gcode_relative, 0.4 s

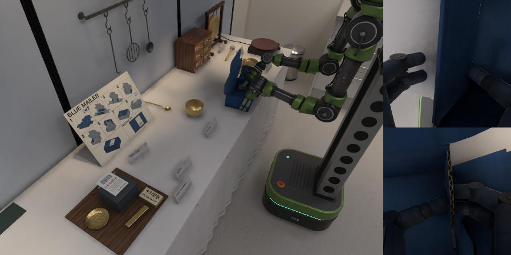R 568 -124 28, 49 -10 -87, -6 -99 9, 0, tips 0 -5 125, 12 10 131, -12 9 130. L 496 84 30, 31 0 -95, 1 -100 0, 52, tips 0 35 136, 12 -35 140, -12 -33 136. Base. Camera 263 1371 1006, 30 -68 -67, -91 -41 1

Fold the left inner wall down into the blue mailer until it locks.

T2 G91 G1 X0.7 Y1.2 Z-1.4 A0.0 B0.0 C0.0 S49.3
T2 M100 (index) 0.0 0.1 -0.9
